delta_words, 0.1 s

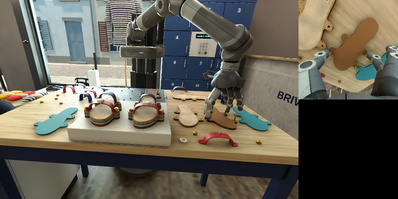R 307 248 533, 0 100 0, 86 0 51, 111, tips 0 -69 176, 30 113 166, 0 65 178, -30 112 167. Base. Camera 284, 1 36 93, 100 -3 0

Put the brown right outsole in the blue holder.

R left 2 up 13 away 1 close 16t500503500i500497501m500496500r500499501 B500500500
